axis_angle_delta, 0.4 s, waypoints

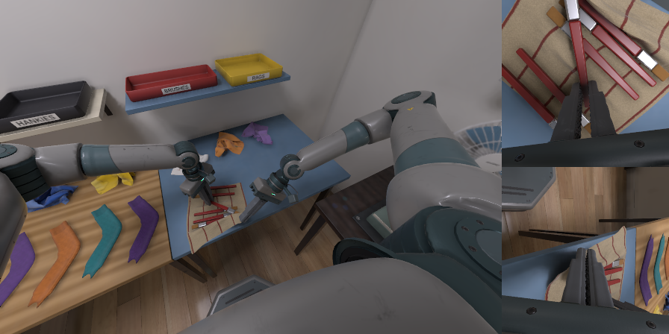R 379 -108 57, -11 71 -69, 18 70 69, 2. L 518 -6 24, -9 -8 -99, -65 76 0, 11. Base. Head -23 49. Camera 128 -32 650, 60 -25 -76, -38 -92 0

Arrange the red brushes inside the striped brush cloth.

right position: 0.0 0.0 0.0; gripper: 0.0
left position: 0.6 1.0 0.8; rotation: 0.01 -0.03 1.00 3.7; gripper: 0.8
